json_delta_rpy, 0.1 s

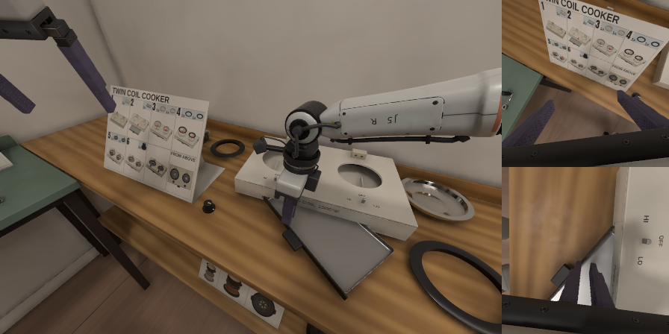R 470 -7 38, 1 1 -100, 96 -27 1, 17. L 407 424 315, 34 17 -93, 35 -94 -4, 128. Base. Head 13 37. Camera 155 20 427, 77 18 -61, 23 -97 0

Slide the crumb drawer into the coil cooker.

{"right": {"position": {"x": -0.8, "y": -0.2, "z": 5.0}, "rotation": {"roll": 0.0, "pitch": 0.0, "yaw": -0.5}, "grip": 0.23}}
